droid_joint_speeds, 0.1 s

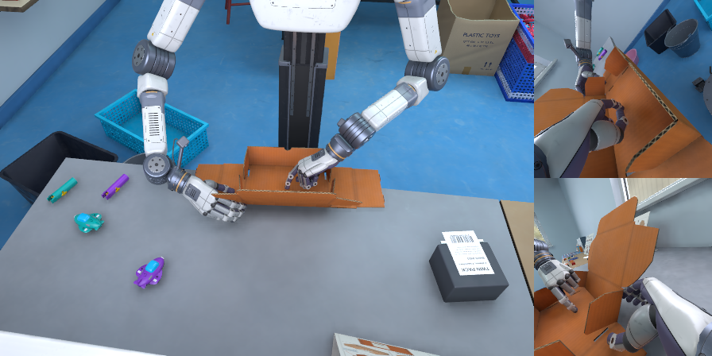R joints 15 35 -40 68 124 -56 -50, 439 -135 793, -37 73 -58, 82 55 18, 66, tips 15 7 124, 21 88 124, 4 89 126, -12 89 121, -27 90 109. L joints -4 26 -35 108 40 -52 -57, 364 60 773, 26 0 -96, -12 99 -3, 0, tips 33 -78 95, 29 -108 121, 5 -40 64, -10 -38 58, -22 -38 55. Torso joints 798. Base. Camera 1093 57 1608, -67 -11 -74, -14 99 -1

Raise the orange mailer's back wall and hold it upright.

[0.11, 0.01, -0.16, -0.08, 0.13, 0.05, -0.06, 0.36, 0.000, 0.000, 0.000, 0.000, 0.000, 0.000, 0.000, 0.000, 0.000, 0.000, 0.000, 0.000, 0.000, 0.000, 0.000, 0.00, 0.00, 0.00, 0.00, 0.00, 0.00, 0.00, 1.00, 0.000, 0.000, 0.000, 0.000, 0.000, 0.000, 0.000, 0.000, 0.000, 0.000, 0.000, 0.000, 0.000, 0.000, 0.000, -0.002, 0.000, 0.000, 0.00]
